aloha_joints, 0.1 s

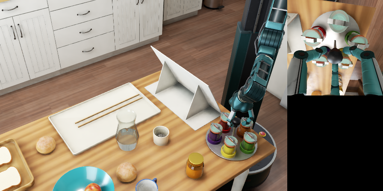R joints 21 36 41 -23 -110 -36, 458 -185 137, 0 1 -100, 97 24 0, 48, tips 0 -33 152, 28 16 152, -28 16 152. Torso joints 829. Base. Camera 1504 -528 1155, -76 -5 -65, -7 100 0
[0.362, 0.633, 0.716, -0.397, -1.928, -0.635, 0.32, 0.000, -0.033, 0.152, 0.028, 0.016, 0.152, -0.028, 0.016, 0.152, 0.829, 0.000, 0.000, 0.000]

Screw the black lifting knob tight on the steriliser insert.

[0.362, 0.633, 0.716, -0.396, -1.929, -0.633, 0.23, 0.000, -0.024, 0.152, 0.020, 0.011, 0.152, -0.021, 0.012, 0.152, 0.829, 0.000, 0.000, 0.000]
